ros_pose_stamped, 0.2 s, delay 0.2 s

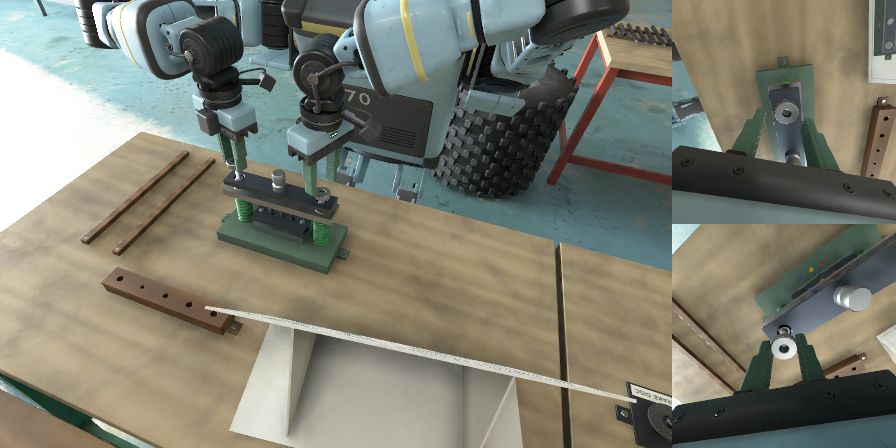R 395 -185 180, -2 0 -100, 36 93 0, 29. L 389 -10 179, -1 0 -100, 94 -35 -1, 44. Base. Camera 895 190 617, -67 -22 -71, -35 94 4
right_pose: {position: {x: 0.3946, y: -0.1852, z: 0.1796}, orientation: {x: -0.181, y: -0.983, z: -0.001, w: 0.008}}
right_gripper: {position: 0.0287}
left_pose: {position: {x: 0.3891, y: -0.0102, z: 0.1792}, orientation: {x: -0.821, y: -0.571, z: 0.005, w: 0.001}}
left_gripper: {position: 0.0439}
base: {forward: 0.0000, left: 0.0000, turn_left: 0.000}

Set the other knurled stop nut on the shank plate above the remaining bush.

right_pose: {position: {x: 0.3946, y: -0.1854, z: 0.1720}, orientation: {x: -0.066, y: -0.998, z: -0.004, w: 0.007}}
right_gripper: {position: 0.0204}
left_pose: {position: {x: 0.3919, y: -0.0074, z: 0.1606}, orientation: {x: -0.752, y: -0.659, z: 0.000, w: 0.000}}
base: {forward: 0.0001, left: 0.0001, turn_left: 0.000}
